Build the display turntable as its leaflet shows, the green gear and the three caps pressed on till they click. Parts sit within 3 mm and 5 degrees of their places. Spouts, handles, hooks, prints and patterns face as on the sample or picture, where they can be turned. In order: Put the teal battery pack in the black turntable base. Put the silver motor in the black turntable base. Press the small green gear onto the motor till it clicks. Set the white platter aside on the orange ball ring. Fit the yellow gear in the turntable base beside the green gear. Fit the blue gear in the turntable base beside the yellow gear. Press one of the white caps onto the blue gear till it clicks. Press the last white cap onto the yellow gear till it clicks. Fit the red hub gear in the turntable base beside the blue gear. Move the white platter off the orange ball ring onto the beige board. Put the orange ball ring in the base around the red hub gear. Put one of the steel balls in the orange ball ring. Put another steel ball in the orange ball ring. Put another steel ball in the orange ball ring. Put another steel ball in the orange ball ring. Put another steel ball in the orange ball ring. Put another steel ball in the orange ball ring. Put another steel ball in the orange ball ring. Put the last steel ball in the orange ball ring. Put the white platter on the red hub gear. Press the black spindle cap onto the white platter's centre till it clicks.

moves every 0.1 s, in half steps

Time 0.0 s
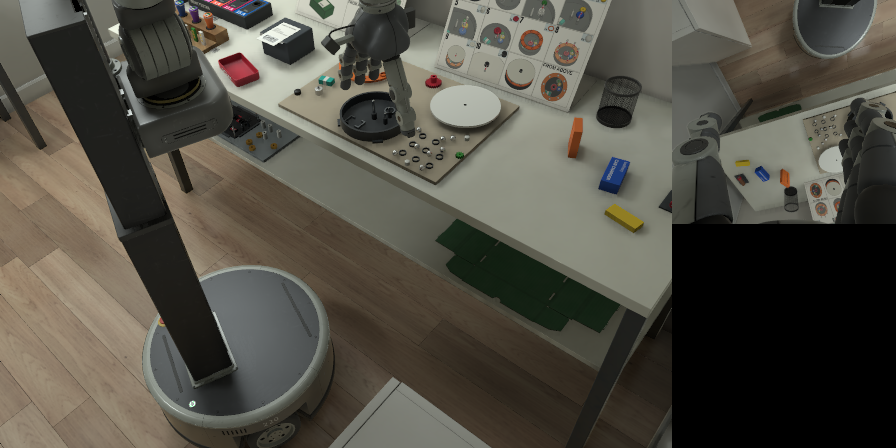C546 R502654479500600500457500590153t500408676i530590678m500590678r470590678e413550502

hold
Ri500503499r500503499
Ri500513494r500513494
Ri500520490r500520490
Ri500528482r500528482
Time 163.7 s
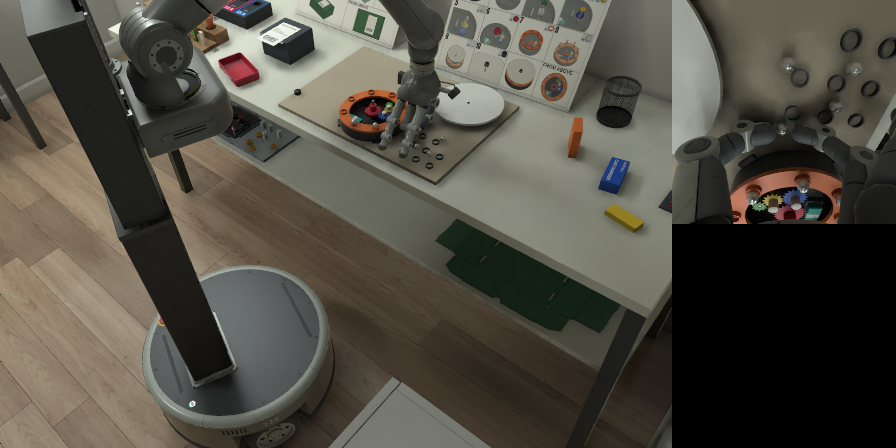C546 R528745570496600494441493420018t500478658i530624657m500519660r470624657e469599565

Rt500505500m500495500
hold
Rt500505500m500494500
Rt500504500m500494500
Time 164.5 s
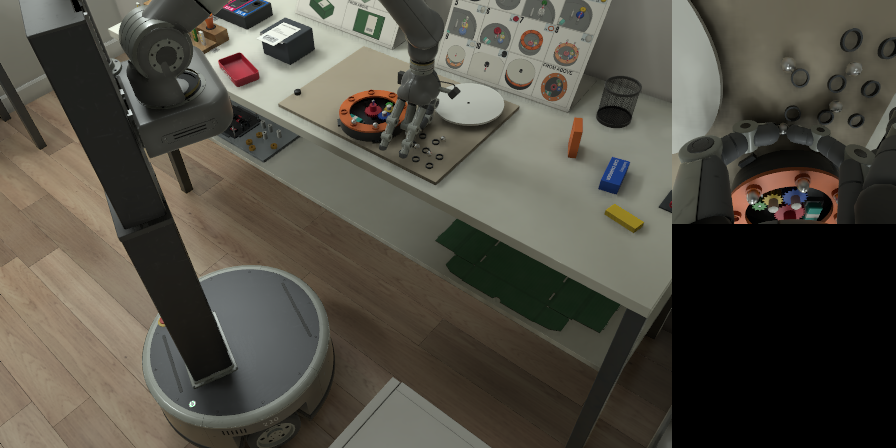C546 R528745570496600494441493420008t500482658i530623659m500514660r470621660e469599565

R500494500t500503499i500493506m500495498
R499486501t500504498i500492506m500494497r500493506
R490468504500502500500t500505498i500492506m500493497r500492506
R476446506t500505497i500492506m500492496r500492506
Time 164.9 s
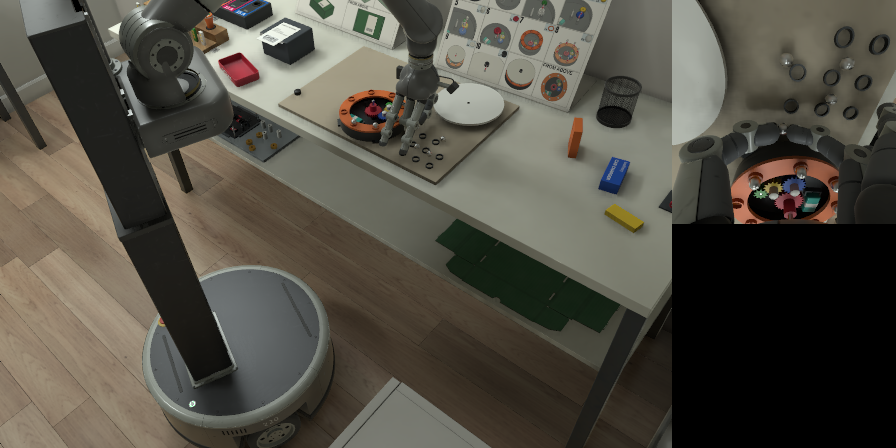C546 R527741570496600494441493420008t500482658i530614665m500513660r470614666e467596565

R454430513501500499500t500506497i500492505r500493505
R430426522503500497500i500492505m500490495r500493504
R412436529i500493504r500495503
R399456533503502500500i500492504r500495503
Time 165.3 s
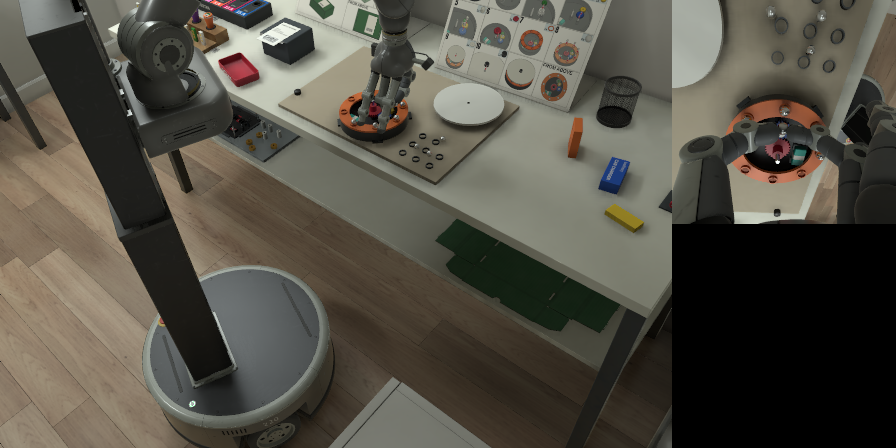C546 R510725576498600496440496420008t500483658i530605672m500513660r470605671e454580566

R393484535503502500500t500507496i500493504r500494503
R390512535501502499500i500493503
R399534533503502497500i500494503e471488513
R413546527r500496502
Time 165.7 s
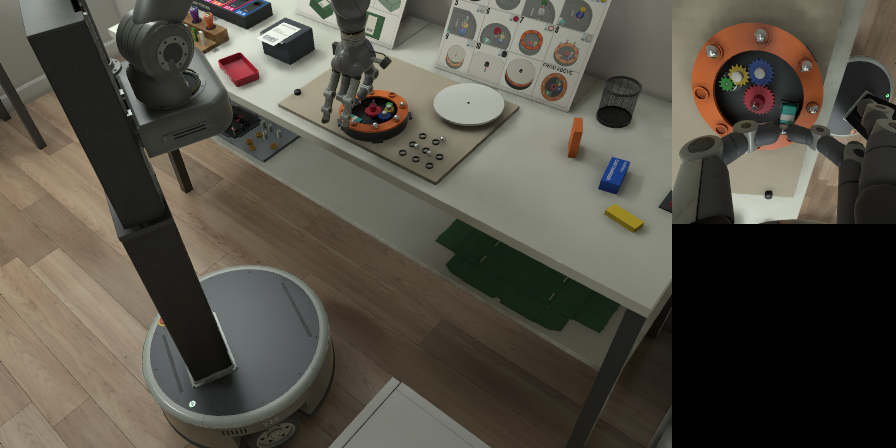C546 R489727583500600499439499421008t500483658i530597675m500513660r470600674e443572568

R437544518
R460534513501500501500r500496502
R477520508
R491510503
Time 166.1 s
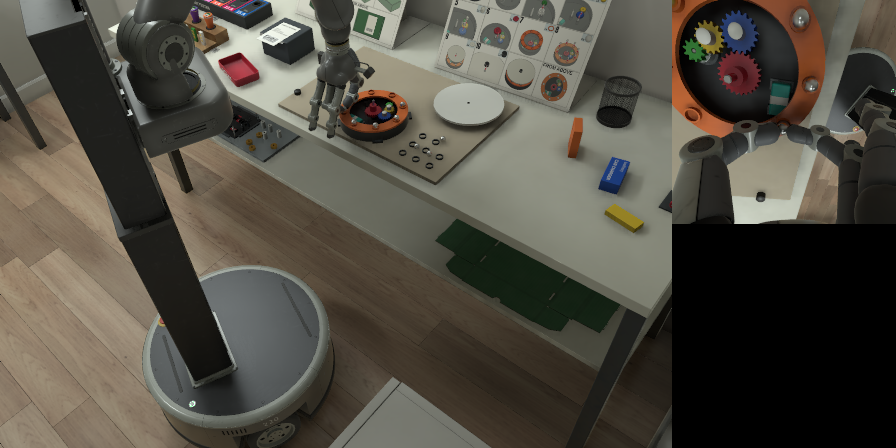C546 R479735586500600499439499421008t500483658i530595676m500513660r470596676e443575572

R499506499
hold
hold
hold
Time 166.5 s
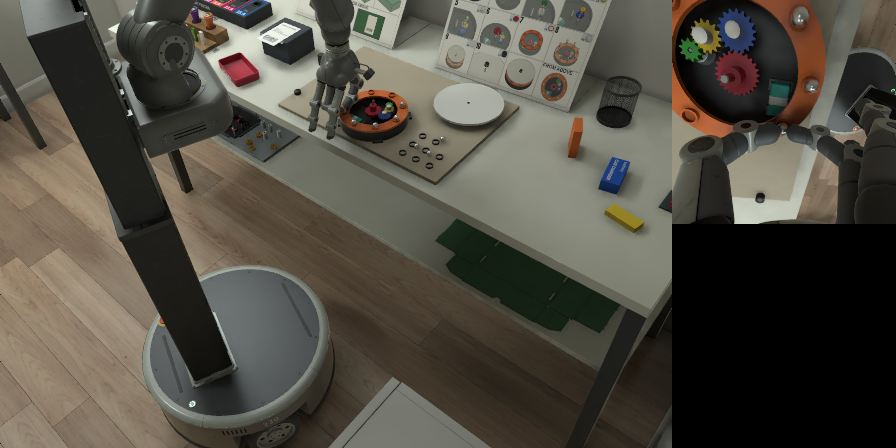C546 R479736585500600499439499421008t500483658i530595676m500513660r470596676e443575572

hold
Rt500503498m500495497
Rt500500499m500499500
Rt500498500m500502500
Rt500497500m500503500
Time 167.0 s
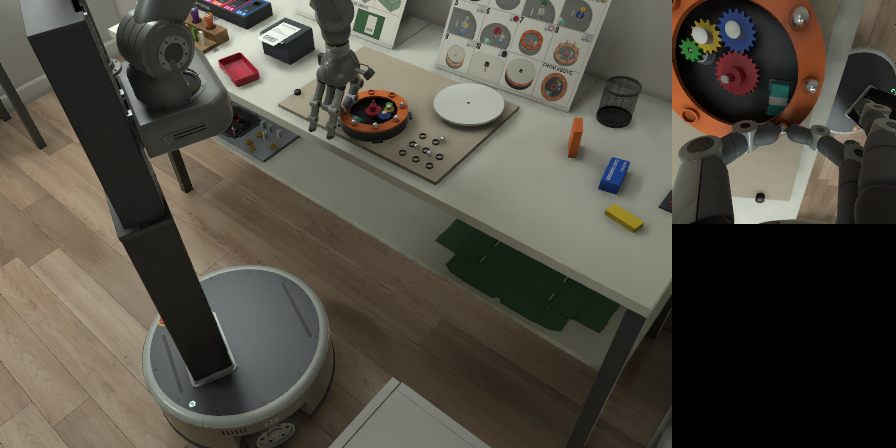C546 R479736585500600499439499421009t500482658i530595676m500514660r470596676e443575572

Rt500496500m500505500
Ri500507497m500505500r500507497
Ri500517491r500517490
Ri500520488r500521487
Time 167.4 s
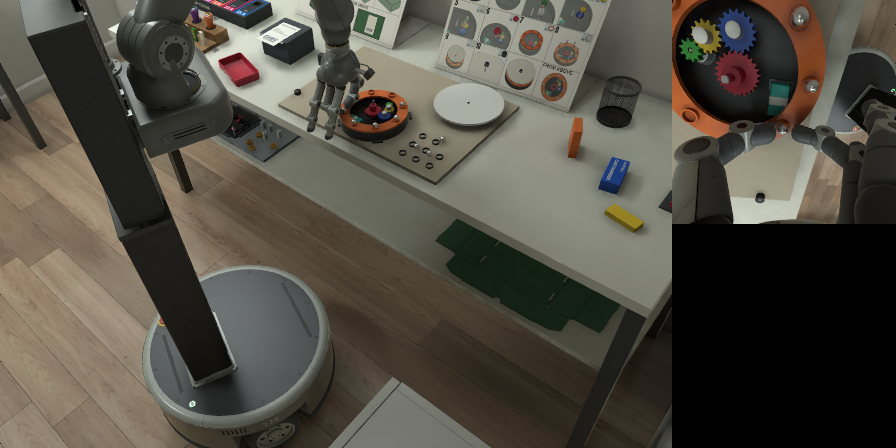C546 R479736585500600499439499421017t500479658i530602674m500519660r470602673e443575572

Ri500520486r500519487
Rr500514490
R500496500i500510492r500508493
R500488500r500504496
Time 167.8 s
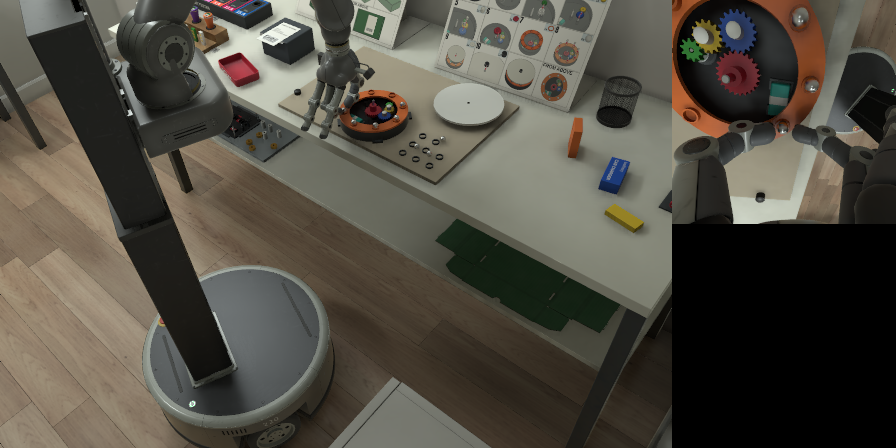C546 R479735586500600499439499421018t500478658i530622659m500519660r470621660e443575572

R507476496r500503497
R517464486
R533466474i500501499
R549478462499500501500
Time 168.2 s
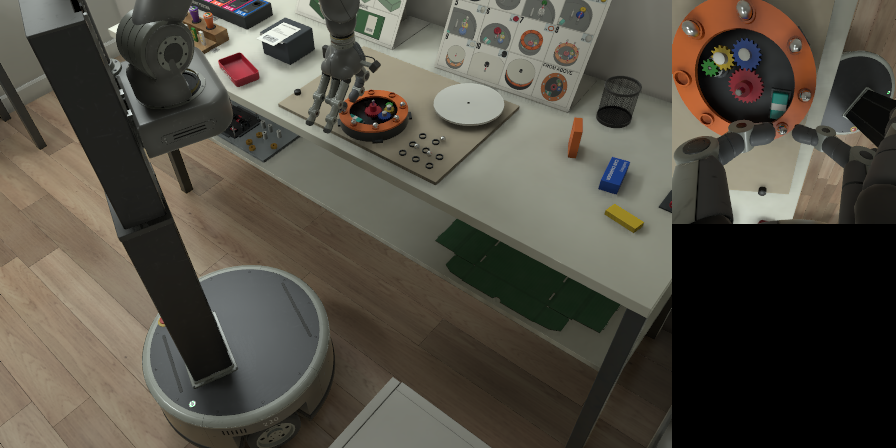C546 R484728581500600499439499421018t500478658i530624657m500519660r470621660e441571568

R566488451r500505496
R575496443497500503500
R578500440
R581500440499502501500r500501499
